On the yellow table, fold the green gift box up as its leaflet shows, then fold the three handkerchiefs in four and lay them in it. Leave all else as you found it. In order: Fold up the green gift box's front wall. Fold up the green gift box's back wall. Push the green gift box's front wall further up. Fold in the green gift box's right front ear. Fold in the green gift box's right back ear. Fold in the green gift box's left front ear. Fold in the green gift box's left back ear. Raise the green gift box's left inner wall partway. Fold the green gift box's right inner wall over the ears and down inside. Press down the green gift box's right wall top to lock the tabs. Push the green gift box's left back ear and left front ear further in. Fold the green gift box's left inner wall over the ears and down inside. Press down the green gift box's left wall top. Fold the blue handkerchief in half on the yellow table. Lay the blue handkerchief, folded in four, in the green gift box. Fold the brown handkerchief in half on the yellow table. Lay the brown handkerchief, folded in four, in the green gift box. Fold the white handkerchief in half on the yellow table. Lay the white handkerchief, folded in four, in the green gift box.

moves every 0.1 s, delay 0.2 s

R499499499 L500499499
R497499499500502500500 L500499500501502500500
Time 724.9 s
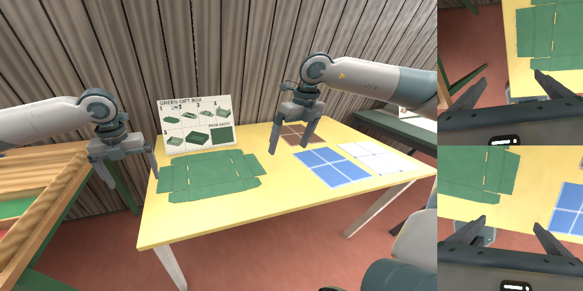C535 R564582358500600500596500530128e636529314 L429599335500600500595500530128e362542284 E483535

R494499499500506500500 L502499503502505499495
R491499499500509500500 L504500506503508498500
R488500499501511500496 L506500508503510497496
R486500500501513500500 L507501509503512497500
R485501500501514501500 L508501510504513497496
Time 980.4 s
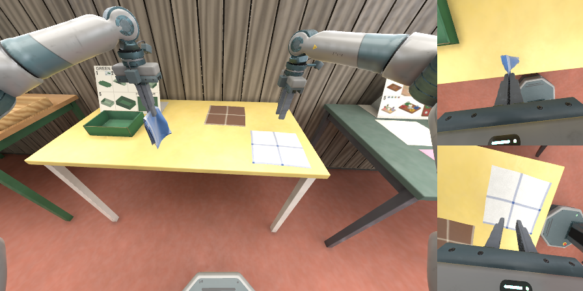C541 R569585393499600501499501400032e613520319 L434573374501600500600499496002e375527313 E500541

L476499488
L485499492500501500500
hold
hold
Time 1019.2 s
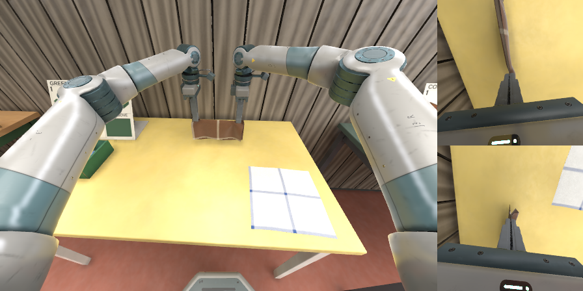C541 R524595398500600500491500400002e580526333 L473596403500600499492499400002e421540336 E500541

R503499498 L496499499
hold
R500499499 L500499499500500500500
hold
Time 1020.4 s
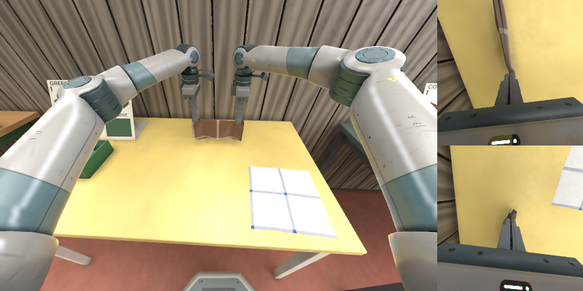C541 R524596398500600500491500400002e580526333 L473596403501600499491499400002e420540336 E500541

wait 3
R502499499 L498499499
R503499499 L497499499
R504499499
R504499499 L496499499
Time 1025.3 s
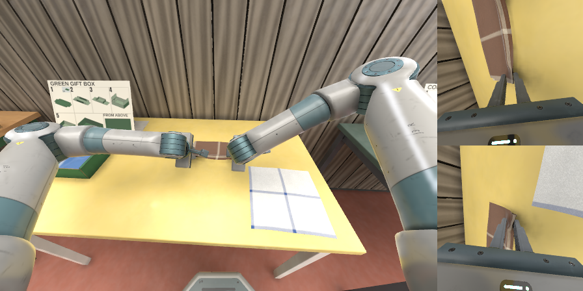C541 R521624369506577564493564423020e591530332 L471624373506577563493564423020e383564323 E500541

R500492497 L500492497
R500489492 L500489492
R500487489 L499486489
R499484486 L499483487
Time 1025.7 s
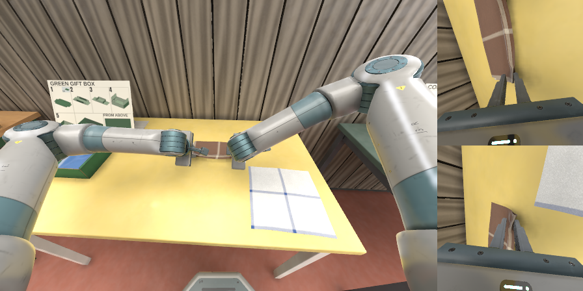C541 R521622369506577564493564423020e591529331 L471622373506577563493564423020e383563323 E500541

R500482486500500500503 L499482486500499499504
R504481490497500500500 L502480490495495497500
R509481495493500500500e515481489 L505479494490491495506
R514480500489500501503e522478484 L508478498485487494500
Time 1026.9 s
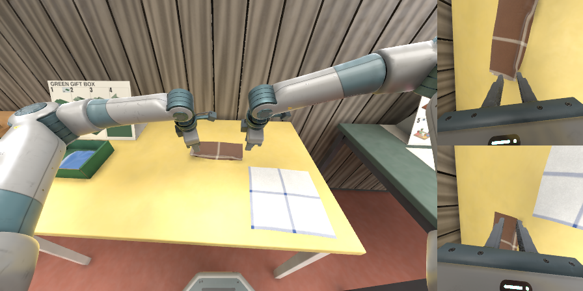C541 R535603368503593537492537408032e610514318 L476608370501593538533535413036e393553328 E500541

R536475515487500501503 L511496507491478496505
R536476516487500501500 L512497508492478496500
R537478516488500501500 L512497509492479496500
R537480517488500501500 L512497509492479496500
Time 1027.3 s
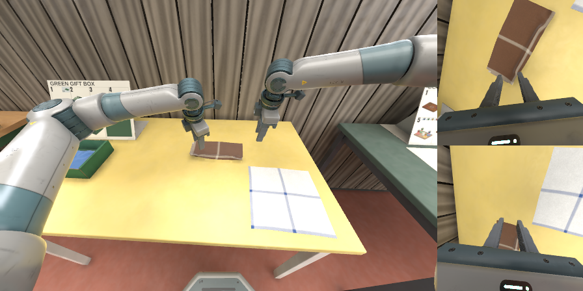C541 R546595373502597523492523403035e616514313 L480607373497596527556524420041e401552332 E500541

R537482517489500500500 L512497508491478496504
R535484517489500500500e500505502 L513498508492478496500e524499508
R533486517490500500503e495503505 L513498508492478496503
R531487516491500500500 L514498508492479496500
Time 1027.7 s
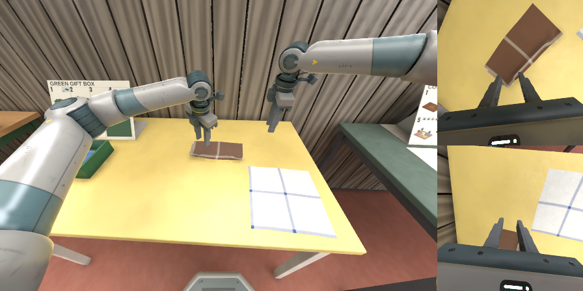C541 R558589379500599510492510401035e619516313 L484607376496599517574514435045e408552334 E500541

R527490513492500500500 L514498508492478496500
R518493509 L515499508491478496500
L516499507492478496500
R503497501 L516501507494478497500
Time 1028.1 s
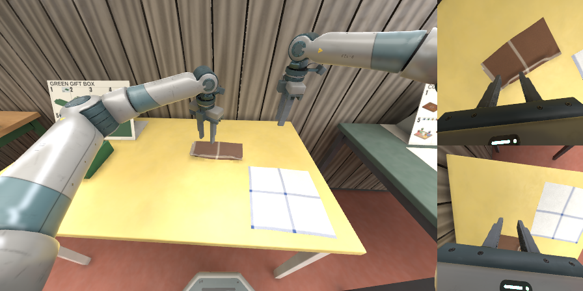C541 R567586384500600500492500400038e617517314 L489606379497600506588505454048e416552336 E500541

L517504507497477498503
L517508507499477499500
L517511507500478499500
L512509505501484499500
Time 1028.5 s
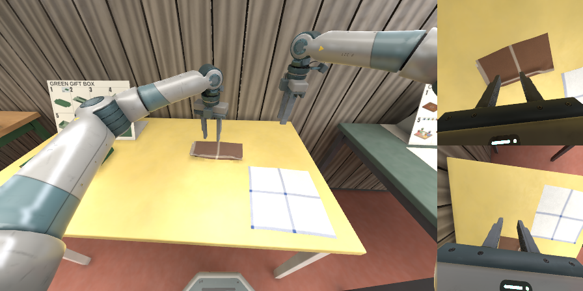C541 R568585384500600500492500400038e617517314 L494608381499600500597501477051e423554338 E500541

hold
L502501500
L500499499500499500500
hold
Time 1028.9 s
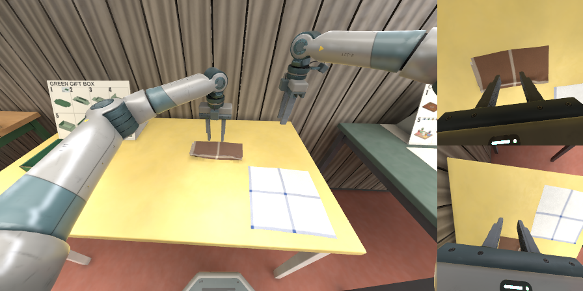C541 R568585384500600500492500400038e617517314 L497610383500600500600500491051e426555338 E500541

hold
L499499499
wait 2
R498499499 L498499499
hold
L498499499
hold
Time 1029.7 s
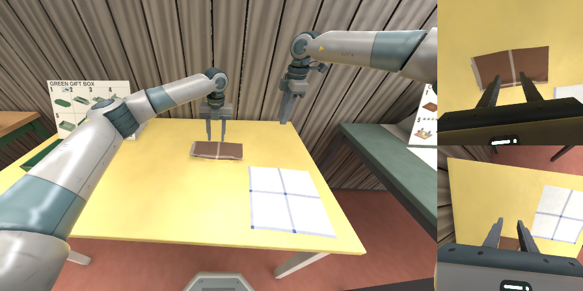C541 R568585384500600500492500400038e617517314 L497610383499600500600501491051e426555338 E500541

hold
hold
L499504499500499500497
L500510499
L500516500
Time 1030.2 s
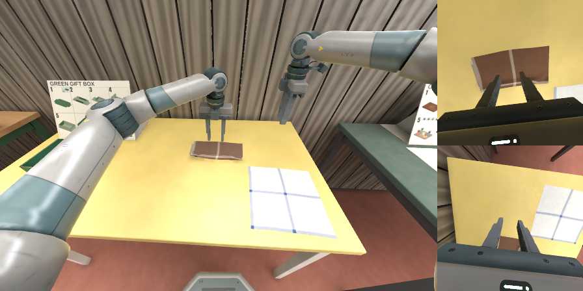C541 R568585385500600500492500400038e617517314 L497610383499600500600501491047e426556338 E500541

L501519500500499499496
L500521500e501512500
L500522499501499499500e500512500
L499522499e500511500
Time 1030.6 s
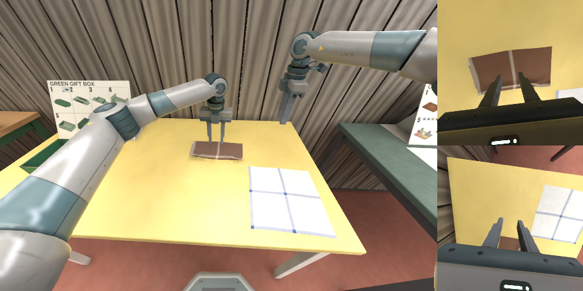C541 R568585385500600500492500400038e617517314 L498616383500600500600500493044e426559338 E500541

R499499499 L500522499
L499519499
L499516499
L499511499
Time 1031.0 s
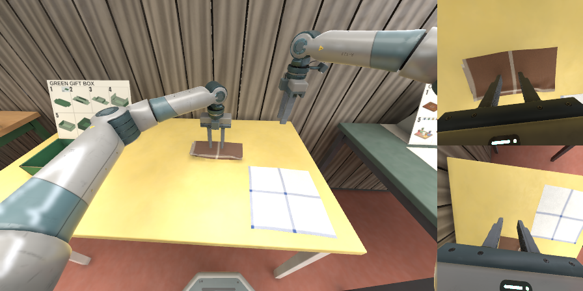C541 R568585385500600500492500400038e617517314 L498623383500600500600500493044e425562338 E500541

hold
hold
hold
hold
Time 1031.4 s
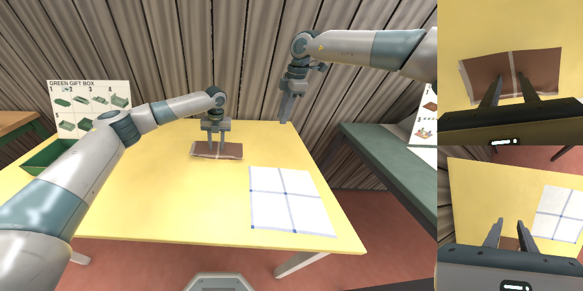C541 R568585385500600500492500400038e617517314 L498626383500600500600500493044e425564338 E500541

hold
L499500499
L499501499
L499502499
L499503499
L499503499
L499503499500500500494
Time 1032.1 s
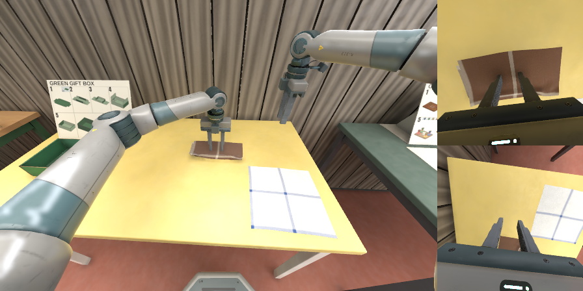C541 R568585385500600500492500400038e617517314 L498627383500600500600500493044e425564338 E500541

hold
hold
hold
L500503499500500500493
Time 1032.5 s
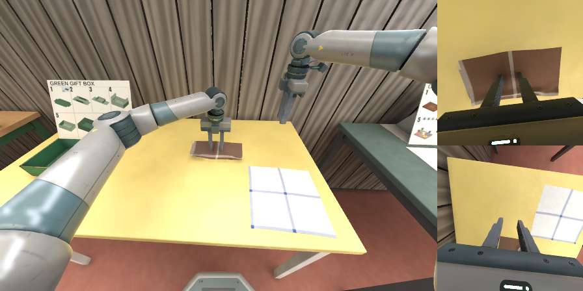C541 R568585385500600500492500400038e617517315 L498627383500600501600500493038e425564338 E500541

hold
L499502499500500500494
hold
L499503499500500500494
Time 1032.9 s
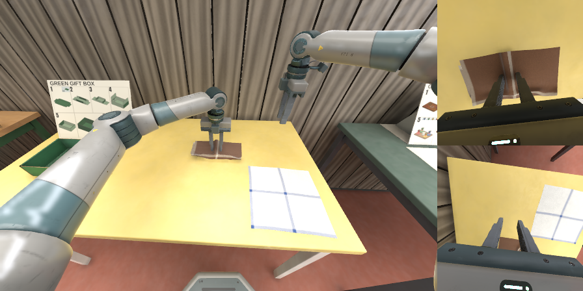C541 R568585385500600500492500400038e617517315 L498627383500600500600500493025e425564338 E500541

hold
L499502499500500500494
hold
L499502499500500500495
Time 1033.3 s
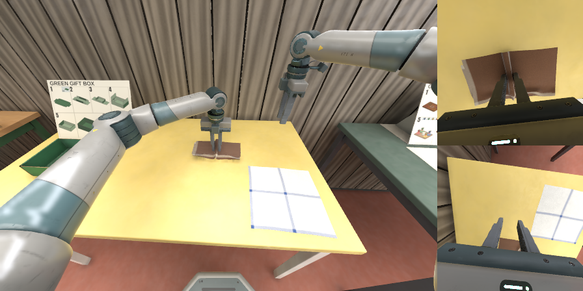C541 R568585385500600500492500400038e617517314 L498627383500600500600500493014e425564338 E500541

L499503499
L499503499500500500494
L499502499500500500494
L499502499500500500495
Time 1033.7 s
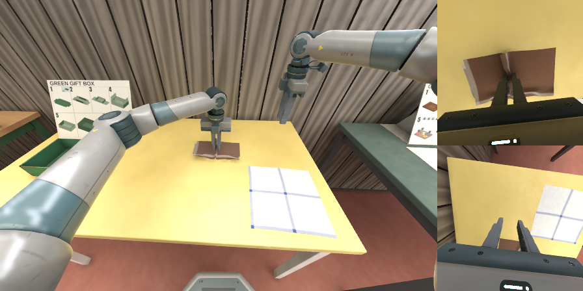C541 R568585385500600500492500400038e617517314 L498627383500600500600500493010e425564338 E500541

L499503499500500500495
L499503499500500500495
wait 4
L499499499
hold
L499498499
L499495499
L499492499
L499490499
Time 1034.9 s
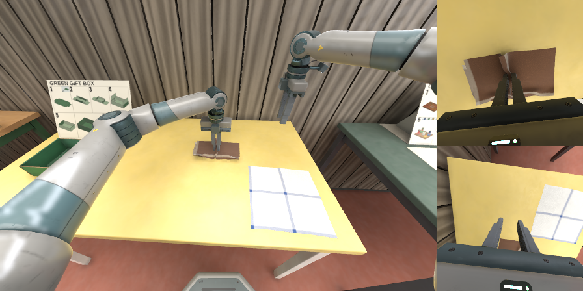C541 R568585385500600500492500400038e617517314 L498627383500600500600500493009e425564338 E500541

L499488499
L499488499
hold
hold
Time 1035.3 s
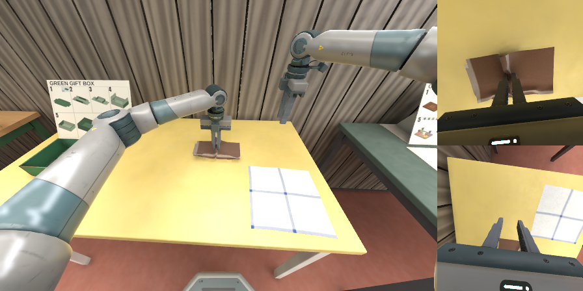C541 R568585385500600500492500400038e617517314 L498624383500600500600500493009e425562338 E500541

L500497499
hold
hold
L499499499
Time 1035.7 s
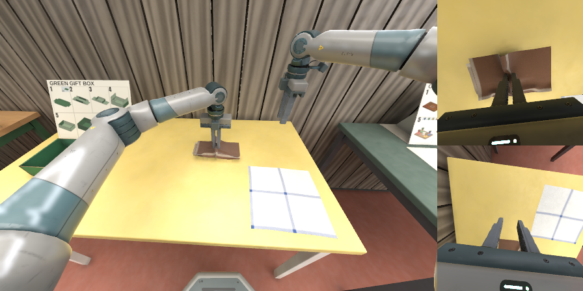C541 R568585385500600500492500400038e617517314 L498622383500600500600500493009e426562338 E500541

hold
L499497499
L499492499
L499487499
L499483499
L499480499
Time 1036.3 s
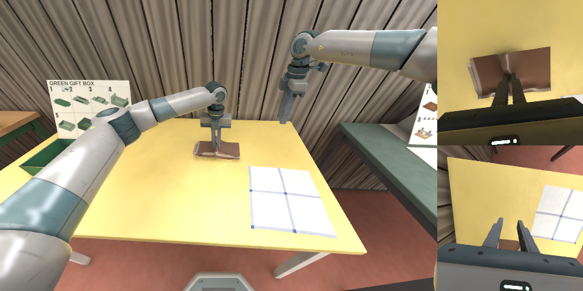C541 R568585385500600500492500400038e617517314 L498621383500600500600500493009e426561338 E500541

L499478499499500500500
L499476498
L499475498
L499474499
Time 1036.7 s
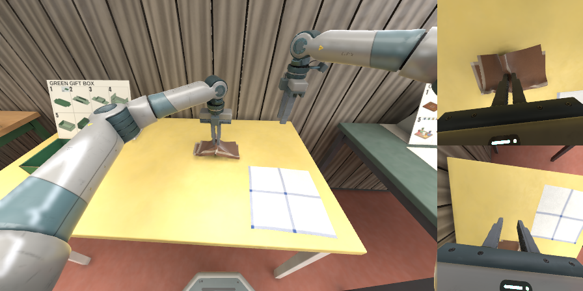C541 R568585385500600500492500400038e617517314 L498615383500600500600500493009e426558338 E500541

L500474499
L500473499
L499473499
L499473499e505483500
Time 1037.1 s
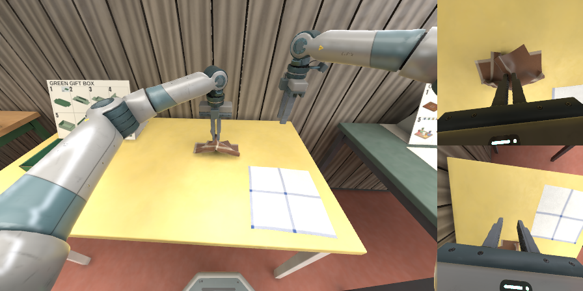C541 R568585385500600500492500400038e617517314 L498607383500600499600500493009e427553338 E500541

L499475499e505484500
L499476498e503480499
L500477498e504477499
L499479499e502477498
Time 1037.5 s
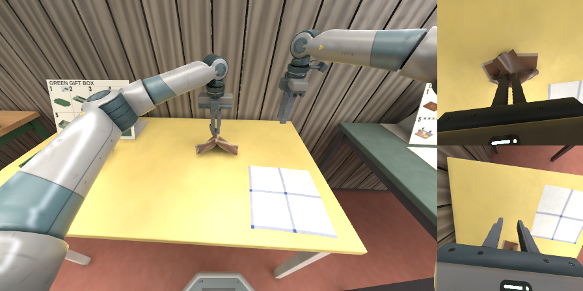C541 R568585385500600500492500400038e617516314 L498598383500600499600500493009e427547338 E500541

L499481499
L499485499
hold
hold
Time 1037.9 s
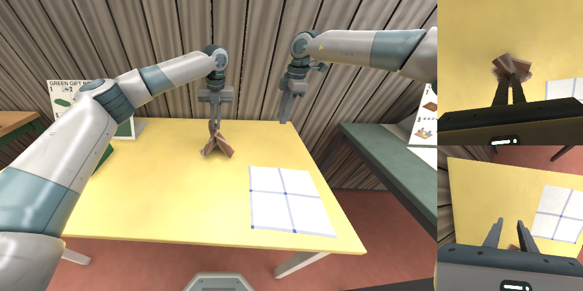C541 R568585385500600500492500400038e617517314 L498592383500600499600500493009e428541338 E500541

hold
hold
hold
hold
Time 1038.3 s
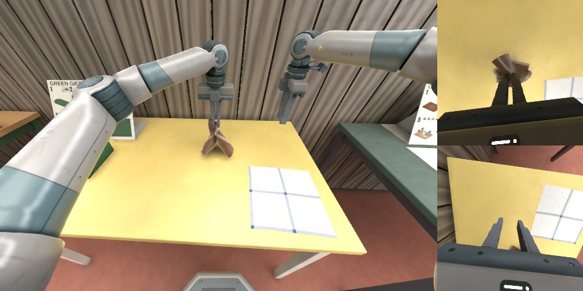C541 R568585385500600500492500400038e617517314 L498591383500600499600500493009e428541337 E500541

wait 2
L499503498
L499508497
L499513496
L499516495
L499518494
L499520493501500500500
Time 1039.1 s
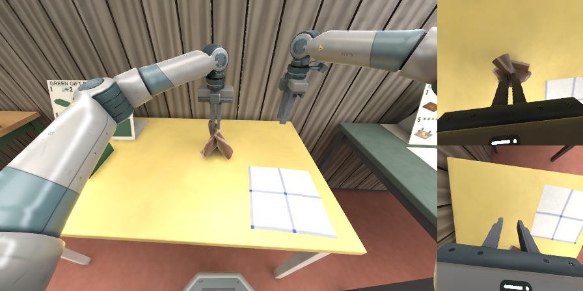C541 R568585385500600500492500400038e617517314 L498595382500600499600500493009e427543338 E500541

L498521493
L498521492
L498521492
L499521491
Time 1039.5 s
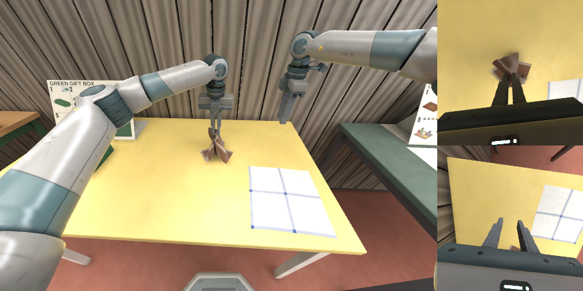C541 R568585385500600500492500400038e617517314 L497601380500600500600500493009e425547338 E500541

L499520491
L499518490
L499516491
L499513492
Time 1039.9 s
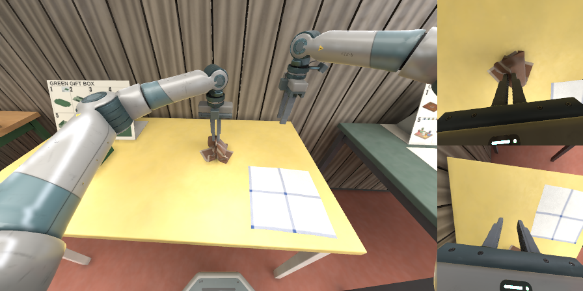C541 R568585385500600500492500400038e617517314 L497608378500600500600500493009e423552338 E500541

L499509495
Re497503503 Le499501500
L499501498
hold
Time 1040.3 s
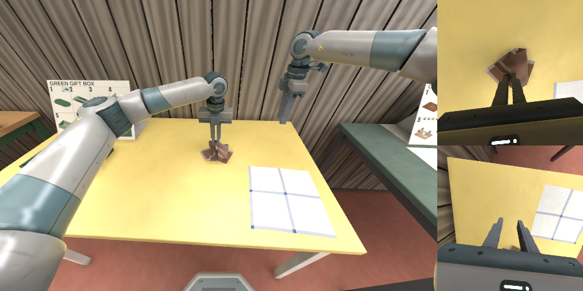C541 R568585385500600500492500400038e617517314 L497612376500600500600500493009e422554338 E500541

hold
hold
L499500494
L499502489
L499505484
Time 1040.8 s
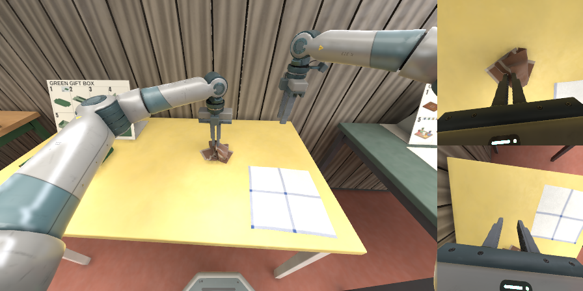C541 R568585385500600500492500400038e617517314 L497612376500600500600500493009e422553338 E500541

L498507481
L498509480499500499500
L498510479
L498512480
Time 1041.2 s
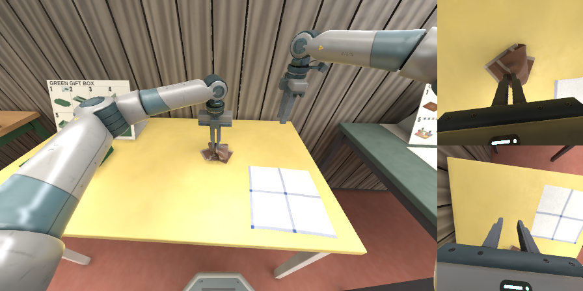C541 R568585385500600500492500400038e617517314 L497614371500600501600500493009e419554337 E500541

L499513482
L499513484500500500500
L499512487500500500515
L499508491
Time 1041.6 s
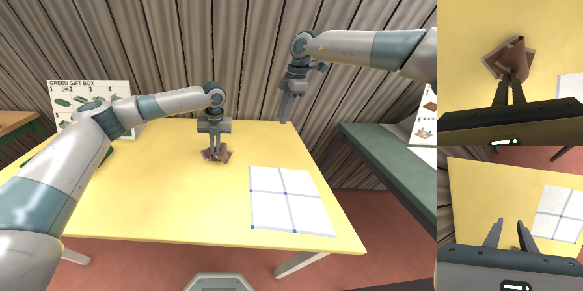C541 R568585385500600500492500400038e617517314 L497618365501600500600499493009e417558337 E500541

hold
hold
L499499498500500500515
L499497499
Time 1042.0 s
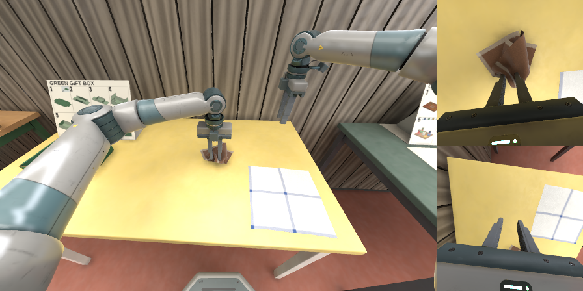C541 R568585385500600500492500400038e617517314 L497621363500600500600500493024e416559336 E500541

L499493499
L498478501
L496464502
L494458504500504500500
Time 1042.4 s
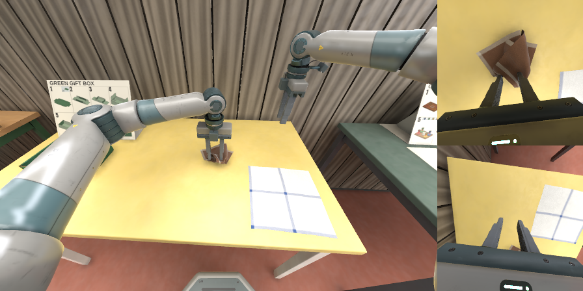C541 R568585385500600500492500400038e617517314 L497620363500600500600500493039e416558336 E500541

L492462504500508500500
L489469505500513500500e495480498
L486474506500516500500e494485498
L483477506500518500500e491486497
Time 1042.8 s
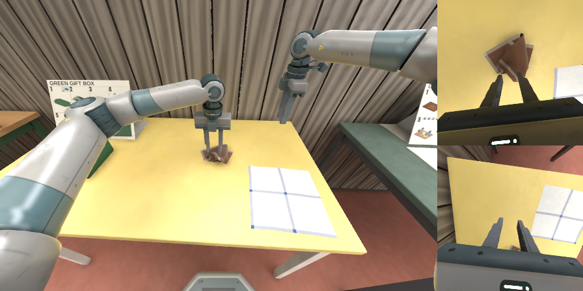C541 R568585385500600500492500400038e617517314 L495608364500600500599500488039e415551336 E500541

L480480506500519500500
L478482506500520500500
L476483506500520500500
L476485506500520500500
